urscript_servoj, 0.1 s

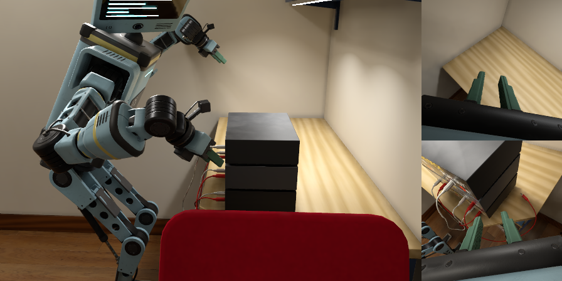R joints 2 66 50 96 -73 83 -51, 419 -554 198, 54 50 -68, 69 -73 1, 35. L joints 157 59 -100 138 -107 104 100, 450 307 348, 64 38 -66, 50 -86 -1, 26. Torso joints 393. Base. Camera 434 -1461 551, -2 95 -32, 100 2 -1
servoj([0.0351, 1.1515, 0.8654, 1.6789, -1.2762, 1.4528, -0.8920]) # right
rq_move(174) # right
servoj([2.7342, 1.0292, -1.7478, 2.4026, -1.8637, 1.8167, 1.7538]) # left
rq_move(194) # left
set_torso([0.393])
set_base([0.000, 0.000, 0.0000])

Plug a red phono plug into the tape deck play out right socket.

servoj([0.1071, 1.2538, 0.6388, 1.5538, -1.2193, 1.3213, -0.9776]) # right
